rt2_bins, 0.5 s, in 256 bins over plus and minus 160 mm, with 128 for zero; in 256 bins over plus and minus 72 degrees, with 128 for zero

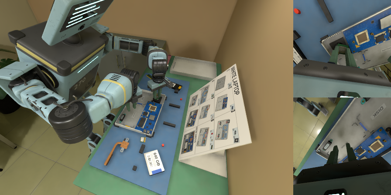R 420 -48 63, -2 -3 -100, 58 81 -4, 26. L 524 98 58, 1 0 -100, -62 -79 0, 22. Base. Camera 666 -494 646, -24 67 -71, 94 34 1

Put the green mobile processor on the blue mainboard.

0 150 34 129 125 131 76 195 127 78 126 129 128 186 226 128 128 128
